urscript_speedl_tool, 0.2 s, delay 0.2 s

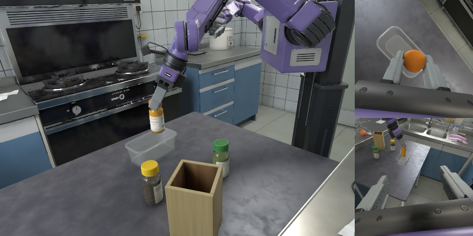R 121 69 1106, -52 27 -81, -84 -31 44, 94. L -80 233 659, -48 87 7, 13 0 99, 38. Camera 1138, -3 40 92, 100 7 0

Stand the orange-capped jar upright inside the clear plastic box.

speedl(in_tool([0.000, 0.000, 0.000, 0.00, 0.00, 0.00]), a=5) # right
rq_move(0) # right
speedl(in_tool([-0.051, 0.000, 0.087, 0.00, -0.05, 0.00]), a=5) # left
rq_move(179) # left
